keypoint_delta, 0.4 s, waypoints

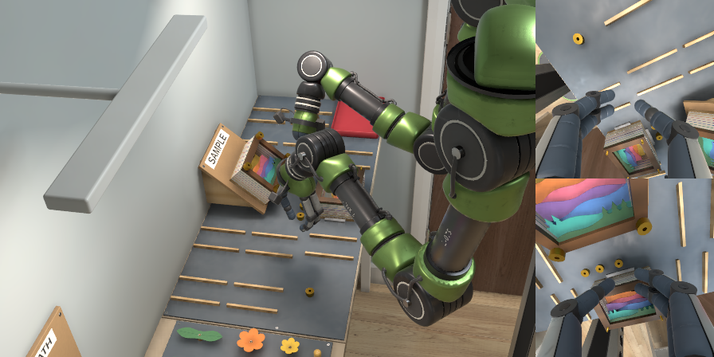R 17 1026 1299, 0 100 -1, 42 0 91, 26, tips 0 -22 145, 12 21 146, -12 21 146. L -12 1019 1092, 0 100 0, -72 0 69, 27, tips 0 22 145, 12 -22 146, -12 -21 146. Base. Camera 1128, -5 63 77, 100 8 0

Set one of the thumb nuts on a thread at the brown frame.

R492502486500500495500500505t500499500i500500500m500500500 L500500500497500503503500497t500501500i500501500m500500501 B500500500
